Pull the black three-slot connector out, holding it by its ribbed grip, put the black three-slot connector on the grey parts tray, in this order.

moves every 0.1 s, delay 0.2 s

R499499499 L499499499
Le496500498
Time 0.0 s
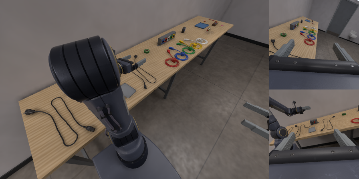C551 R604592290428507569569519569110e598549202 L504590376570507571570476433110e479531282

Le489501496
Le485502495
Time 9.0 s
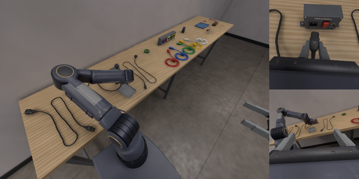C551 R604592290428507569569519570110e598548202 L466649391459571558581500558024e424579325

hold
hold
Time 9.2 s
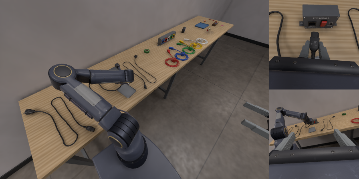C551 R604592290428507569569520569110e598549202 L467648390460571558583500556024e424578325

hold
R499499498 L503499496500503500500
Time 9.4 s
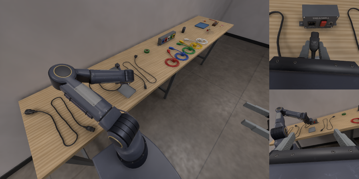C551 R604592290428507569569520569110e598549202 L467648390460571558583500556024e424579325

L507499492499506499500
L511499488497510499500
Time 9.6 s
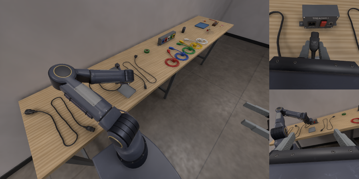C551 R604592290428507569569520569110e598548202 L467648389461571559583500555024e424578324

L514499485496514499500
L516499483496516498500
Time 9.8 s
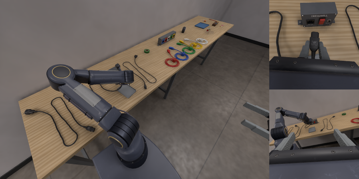C551 R604592290428507569569520569110e598548202 L470648387465572560587501549024e423578322

L517500481496516498500
L518500481496517498500e490503484
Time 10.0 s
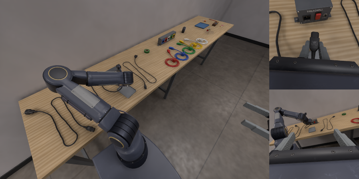C551 R604592290428507569569520569110e598548202 L472648385471574561591501542024e422577320

L518501481496517498500e490505485
L517507482496516498500e491507489
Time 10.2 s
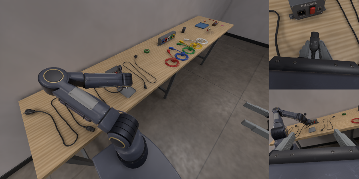C551 R604592290428507569569520569110e598549202 L477649380482576562596501527024e420577315

L514514484496513499500e493509496
L508520490497508499500e495514503
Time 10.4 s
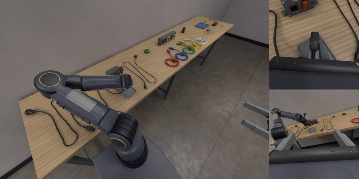C551 R604592290428507569569519569110e598549202 L481650376490578561599500515024e418579313

L503523496499504499500
L500519499
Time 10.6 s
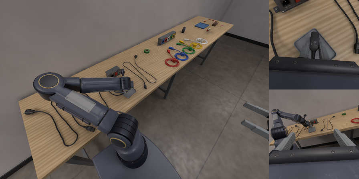C551 R604592290428507569569520569110e598549202 L483654374495580560600500508024e416581313

L500512499
hold
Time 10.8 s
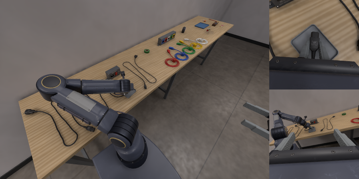C551 R604592290428507569569520569110e598549202 L483659374496580560600500507024e416585315

hold
hold
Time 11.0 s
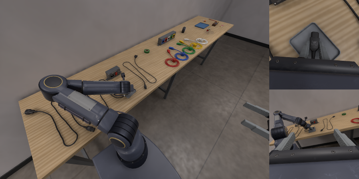C551 R604592290428507569569520569110e598548202 L483660374496580560600500507024e416585316

L499500499500500500523
hold
hold
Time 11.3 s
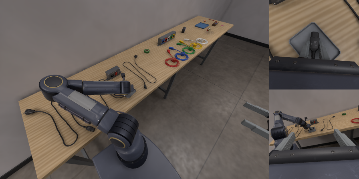C551 R604592290428507569569520569110e598549202 L483660374496580560600500507024e416586316

hold
hold
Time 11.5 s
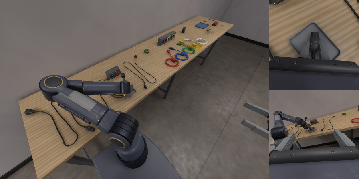C551 R604592290428507569569520569110e598548202 L483660374496580560600500507030e416586316

hold
L500494498
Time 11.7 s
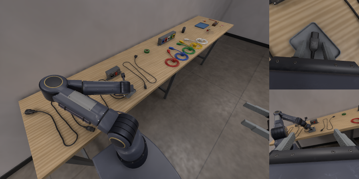C551 R604592290428507569569520569110e598549202 L483660374496580560600500507047e416586316

L500485496
L500473494502500500500
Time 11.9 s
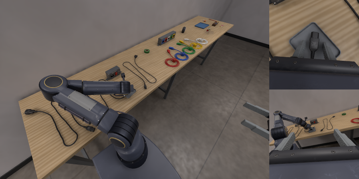C551 R604592290428507569569520569110e598549202 L483660374496580560600500507047e416585315

L500462492504500501500e501478478
L500456489506500501500e500481473
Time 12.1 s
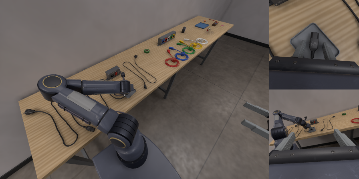C551 R604592290428507569569520569110e598549202 L483656373496580560600500507047e416581312

L501453488508500501500e498486471
L500460488508500501500e497493475
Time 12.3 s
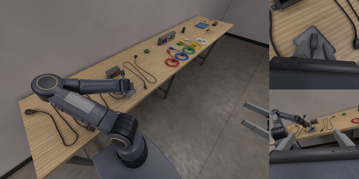C551 R604592290428507569569520569110e598549202 L483648371495578563600500507047e416577306

L500471491506500500500e497498483
L500483495504500500500e498500491
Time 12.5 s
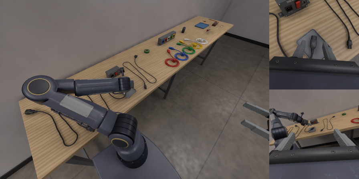C551 R604592290428507569569520569110e598549202 L483638369495574567600500507047e416575301

L499493498
hold
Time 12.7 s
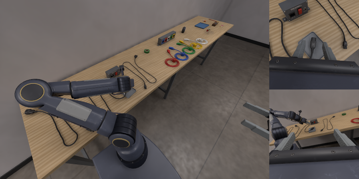C551 R604592290428507569569519570110e598549202 L483633367495571570600500507047e415575299

hold
L500499500
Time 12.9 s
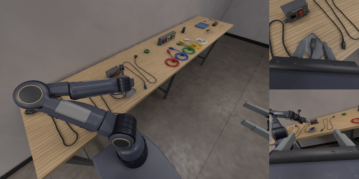C551 R604592290428507569569520569110e598548202 L483632367495571571600500507047e415575298

hold
hold
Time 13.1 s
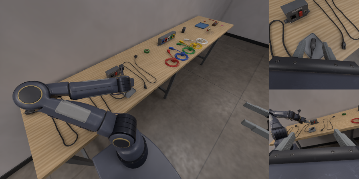C551 R604592290428507569569520569110e598549202 L483632367495571571600500507047e415575298

hold
hold
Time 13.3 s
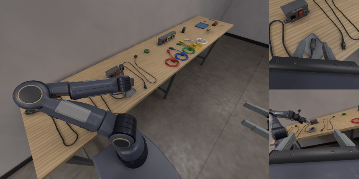C551 R604592290428507569569520569110e598548202 L483632367495571571600500507047e415575299

hold
hold
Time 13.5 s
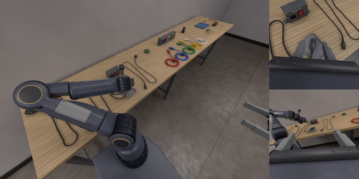C551 R604592290428507569569520569110e598548202 L483632367495571571600500507047e415575299

hold
hold
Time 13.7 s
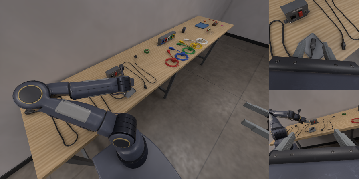C551 R604592290428507569569520569110e598548202 L483632367495571571600500507047e415575299

hold
hold
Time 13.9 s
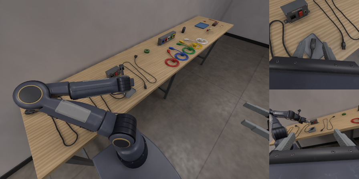C551 R604592290428507569569520569110e598548202 L483632367495571571600500507047e415575299

done
